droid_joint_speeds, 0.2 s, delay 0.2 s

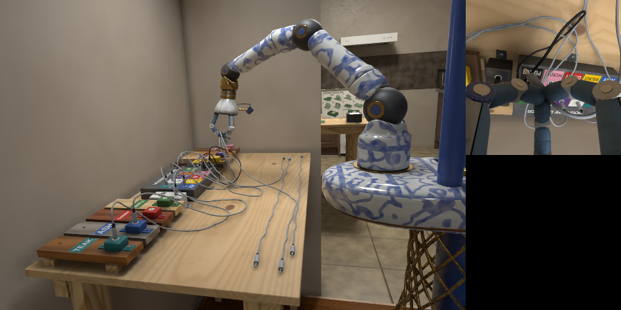R joints 36 42 15 73 1 63 -97, 594 -214 173, 13 15 -98, 30 94 18, 2, tips 0 -7 130, 10 4 132, -9 4 132. Torso joints 579. Base. Camera 248 988 395, 25 -94 -23, -97 -24 -6

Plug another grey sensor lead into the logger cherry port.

[0.14, 0.29, 0.29, -0.21, 0.57, -0.01, 0.11, 1.00, 0.000, 0.000, 0.000, 0.000, 0.000, 0.000, 0.000, 0.000, 0.000, 0.000, 0.000, 0.000, 0.00]
